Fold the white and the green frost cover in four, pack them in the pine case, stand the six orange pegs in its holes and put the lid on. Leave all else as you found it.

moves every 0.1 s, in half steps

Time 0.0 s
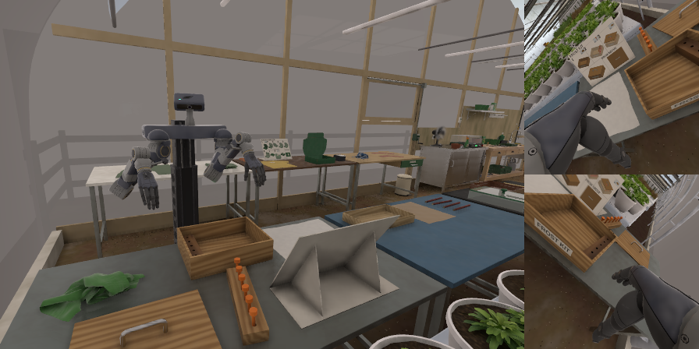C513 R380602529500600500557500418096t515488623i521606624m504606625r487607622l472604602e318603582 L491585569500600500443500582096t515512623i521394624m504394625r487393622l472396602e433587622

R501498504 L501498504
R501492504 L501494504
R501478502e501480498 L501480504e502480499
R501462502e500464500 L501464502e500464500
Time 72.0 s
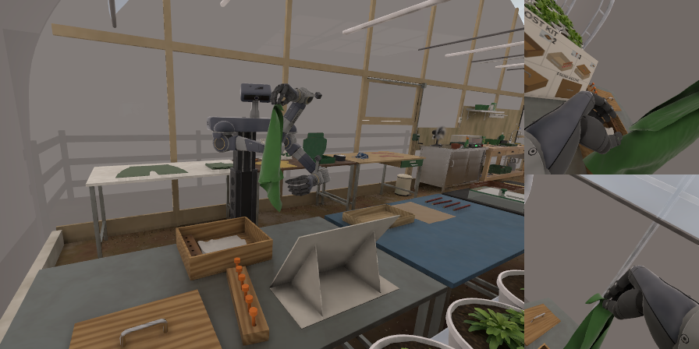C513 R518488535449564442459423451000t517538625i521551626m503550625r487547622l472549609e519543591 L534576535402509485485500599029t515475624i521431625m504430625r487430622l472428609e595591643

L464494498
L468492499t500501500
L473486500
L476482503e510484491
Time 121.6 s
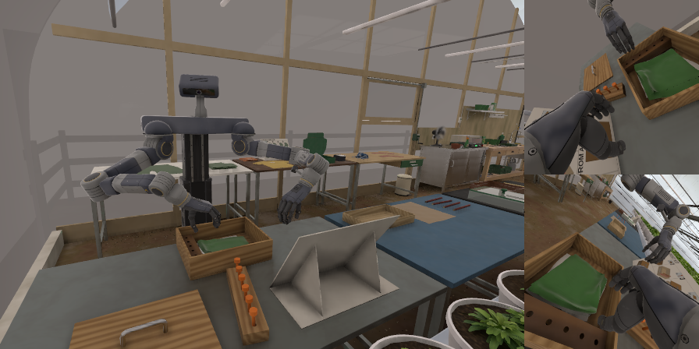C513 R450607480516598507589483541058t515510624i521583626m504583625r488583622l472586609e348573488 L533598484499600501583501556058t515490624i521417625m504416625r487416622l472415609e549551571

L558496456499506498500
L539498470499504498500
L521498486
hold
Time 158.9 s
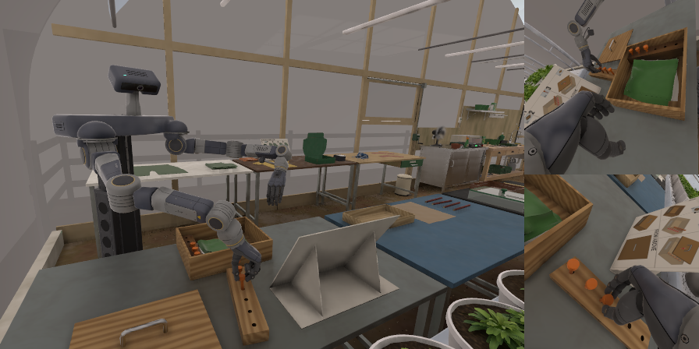C513 R489627431484599493589517542018t515528625i524563626m506560625r490540566l478539560e400561434 L517598536499600500531500595058t515490624i521417625m504416625r487416622l472415609e465549602

Rm500495500
Rt501507498i499496499m500500499
Rt501514496i499493498m500499498r500500498l501501498
R496494501t502518495i499491497m500496497r500500497
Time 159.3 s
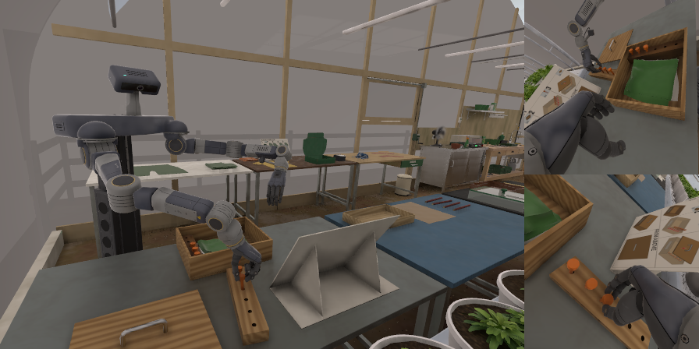C513 R489627431484599493589517542015t514531624i524562626m506559625r490540565l479539559e400561434 L517598536499600500531500595058t515490624i521417625m504416625r487416622l472415609e465549602

R498474501t501511497i499493498m500496498r500500497l501500497
R498448501r500500497l501500497
R496426501t502509498i498492498m500497499r500500497
R492414502r500500497l500500498e494454485
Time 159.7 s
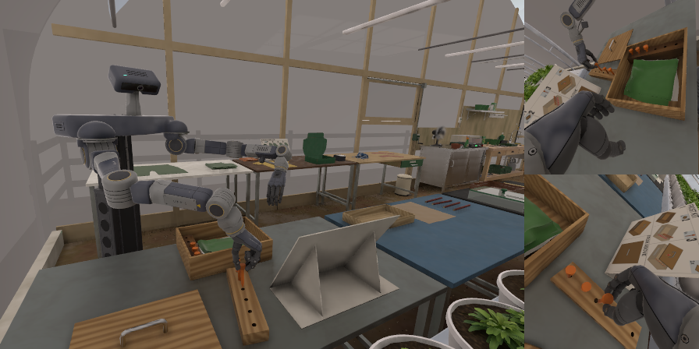C513 R489615431484599493589517542014t515531624i524562626m506559624r490540561l479540555e399557432 L517598536499600500531500595058t515490624i521417625m504416625r487416622l472415609e465549602

R484416515r500500497l500500498
R469430530500500500500
R448458550r500501497l500501498
R430484568t501511497i499491497l500501498e441498463
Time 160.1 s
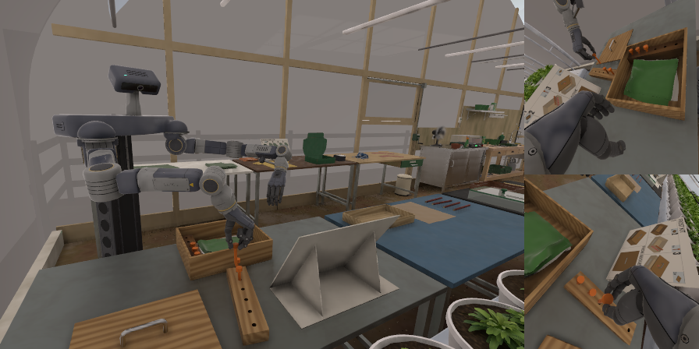C513 R481603439485599492589517542014t515531624i524562626m506559624r490541558l479540553e391550425 L517598536499600500531500595058t515490624i521417625m504416625r487416622l472415609e465549602

R422498577500500500500t502512497i498490497m500496499e443496467
R423500578t502514496r500501499l500501498
R423500578m500496498
R423500578r499501499e465498485
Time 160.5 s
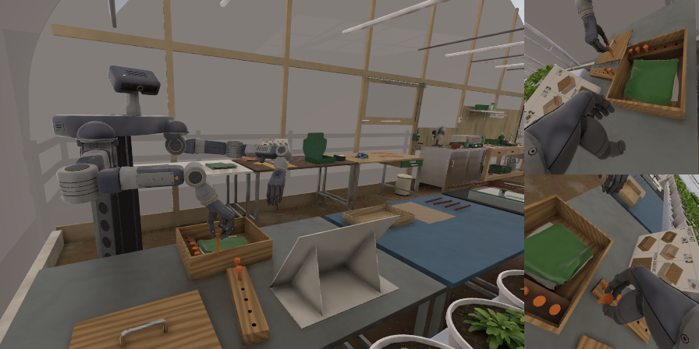C513 R464603456485599492589517542014t515532624i524562626m506558625r490542557l478541551e379550419 L517598536499600500531500595058t515490624i521417625m504416625r487416622l472415609e465549602

R423498578i498489496r499501499e467492487
R422498577e474492491
R422498577e479496493
R423500578500500500500e486494494
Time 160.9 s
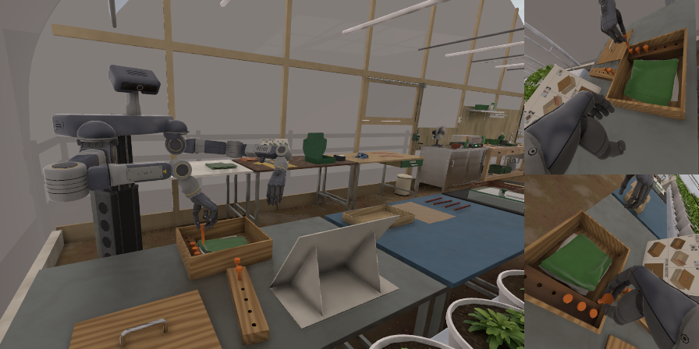C513 R447603473485599492589517542014t514532624i524562626m506558624r490542556l478542551e372548416 L517598536499600500531500595058t515490624i521417625m504416625r487416622l472415609e465549602

R423500578e495496497
R425502574e502500499
R441520561e512508505
R459540545
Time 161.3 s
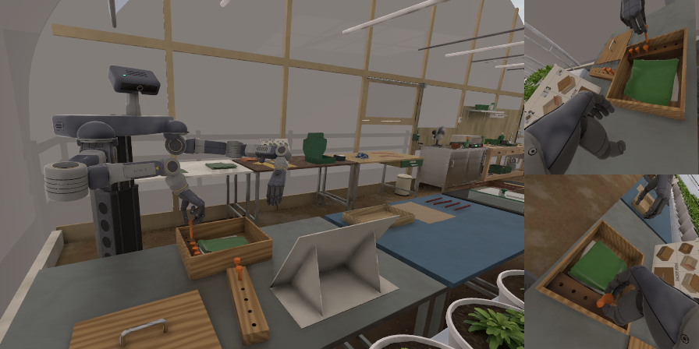C513 R433606488485598492589517542014t514532624i524562626m506558624r490542556l478542551e372548416 L517598536499600500531500595058t515490624i521417625m504416625r487416622l472415609e465549602

R481546526t502511497i499491497m500498499r500501500
R495542510t502509498m500499500
R501526502
hold
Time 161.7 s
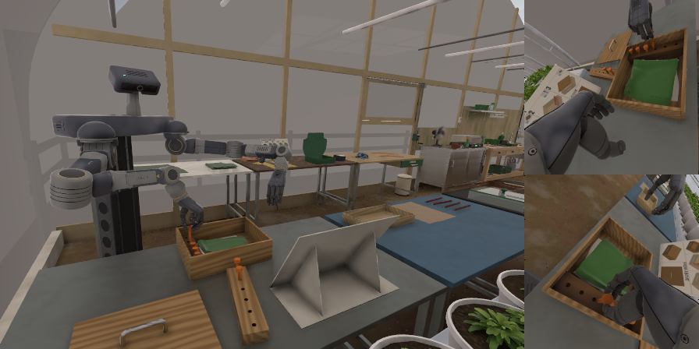C513 R432614490484598492589518542014t514531624i524562626m506559625r490543556l478542551e373553417 L517598536499600500531500595058t515490624i521417625m504416625r487416622l472415609e465549602

Rm500498499
hold
hold
R494500508
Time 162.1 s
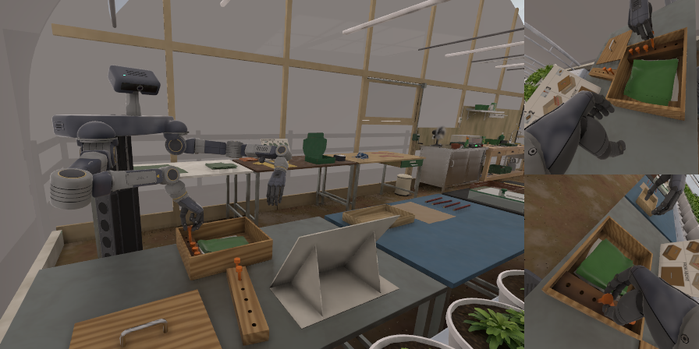C513 R432614490484598492589517542014t514531624i524562626m506559625r490543556l478542551e373553417 L517598536499600500531500595058t515490624i521417625m504416625r487416622l472415609e465549602

R491502513
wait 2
R498498501
hold
R498500501
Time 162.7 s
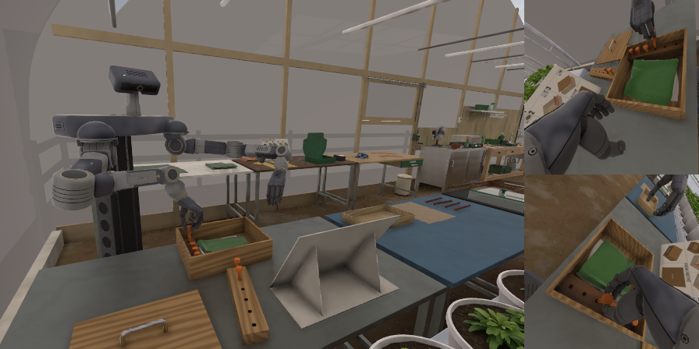C513 R431614492484598492589517542014t514531624i524562626m506559625r490543556l478542551e374554418 L517598536499600500531500595058t515490624i521417625m504416625r487416622l472415609e465549602

R496504501
R494508502
R494514502
R496520501
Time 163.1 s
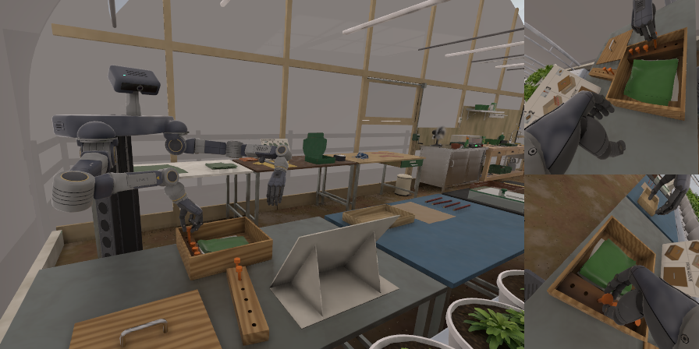C513 R431616492484598492589518542014t514531624i524562626m506559625r490543556l478542551e374555418 L517598536499600500531500595058t515490624i521417625m504416625r487416622l472415609e465549602

R498524501e501508502
R498526501
R502528499
R504530501
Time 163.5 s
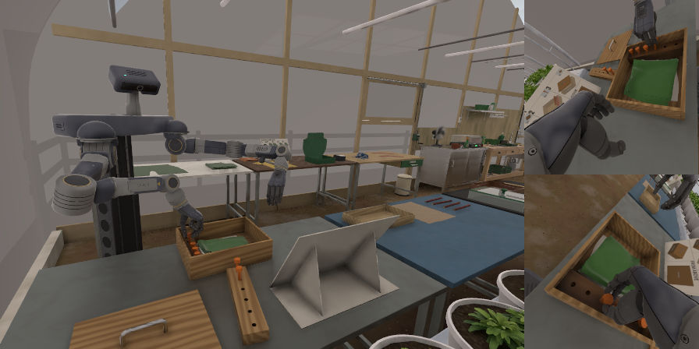C513 R432623492484598492589517542014t514531624i524561625m506558624r490543556l478542551e374558418 L517598536499600500531500595058t515490624i521417625m504416625r487416622l472415609e465549602

R502522501
R496516501t504512496m500499500
Rt505514496i498492498m500498500
Rt505515495i498491497m500497499
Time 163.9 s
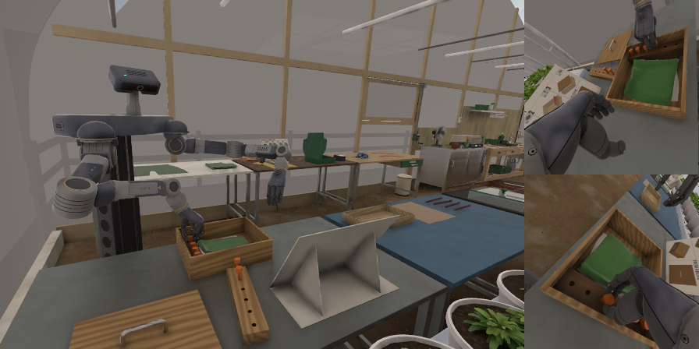C513 R432625491485598492589517542014t513531624i524561625m506559625r490543556l478542551e374560419 L517598536499600500531500595058t515490624i521417625m504416625r487416622l472415609e465549602

Rt505515496
Ri498490497
hold
hold
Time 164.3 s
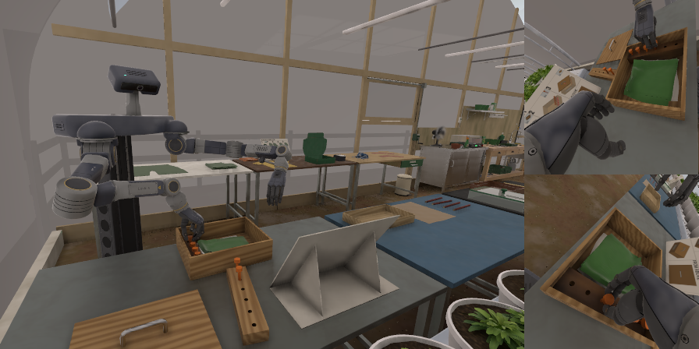C513 R432625491485599492589517542014t513531624i524561625m506559624r490543556l478542551e374560419 L517598536499600500531500595058t515490624i521417625m504416625r487416622l472415609e465549602

R497500505t503508498i499495498m500499499
Rt500500499i500500499m500499500
R500498506t500499500i500502500m500502500
R502492506t500498500i500503500m500503500
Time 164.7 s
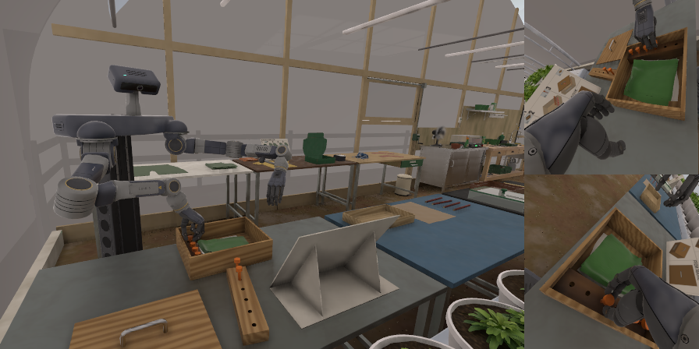C513 R433625492484598492589517542018t512528624i524562625m506560625r490543556l478542551e374560419 L517598536499600500531500595058t515490624i521417625m504416625r487416622l472415609e465549602

R503470503t501497500i500504500m500504500
R509454495t501493500i500508500m500509500r500499502l500499501
R533460470t501494500i500508500m500509501r500500504l501498505e502466493
R559474445t501496500m500507501r500499504l500499504e500470494
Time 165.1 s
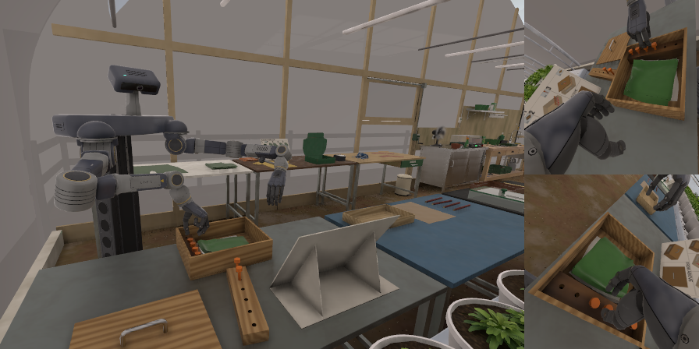C513 R438617487484598492589517542033t514522624i524570625m506569625r490542559l478540554e375555418 L517598536499600500531500595058t515490624i521417625m504416625r487416622l472415609e465549602

R572486433t501499500r500497504l500499503e504484499
R575496428r500498504l500499504e509490502
R577500428m500501500r500499505l501499504
R577500428
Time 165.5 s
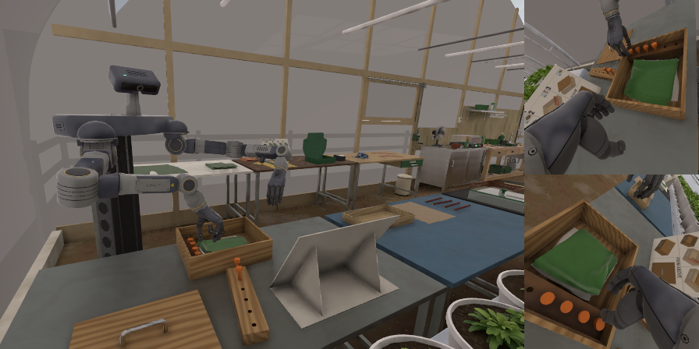C513 R453616474484598492589518542035t514522624i524572625m506571625r490540564l478539558e377553418 L517598536499600500531500595058t515490624i521417625m504416625r487416622l472415609e465549602

R575498428500498500500l501500502
R575500428e536506517
R575500428e543504521
R577500428e545506525
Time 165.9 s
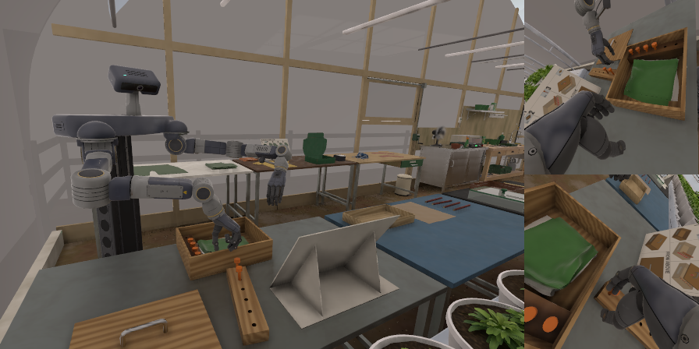C513 R473616456484598493589518543035t514522624i524572625m506572625r490540566l479539560e384554422 L517598536499600500531500595058t515490624i521417625m504416625r487416622l472415609e465549602

R574502431e551510531
R567508437e554510536
R544520456
R521532477
